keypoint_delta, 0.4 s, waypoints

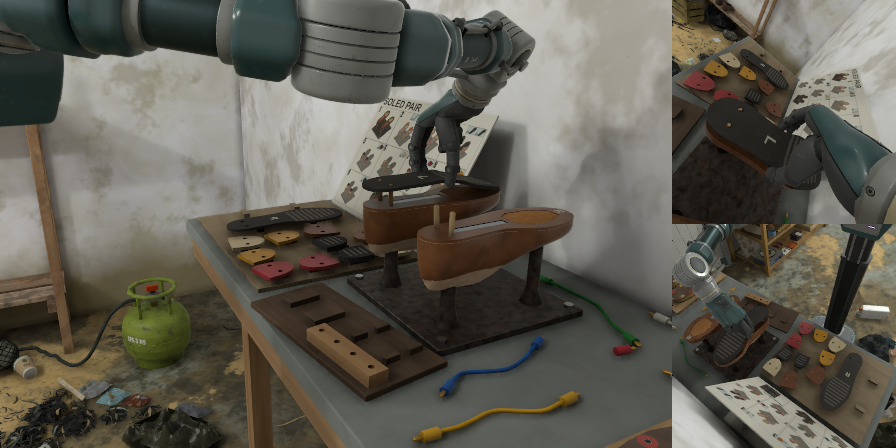R 157 214 892, -1 100 0, -44 -1 90, 64, tips 15 7 124, 24 84 125, 6 88 126, -10 42 58, -22 41 53. Base. Camera 1226, 0 32 95, 100 0 0

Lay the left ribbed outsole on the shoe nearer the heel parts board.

R499502501493500513507501486t500507500i500496500m500496500r500499500l501499501 B500500500
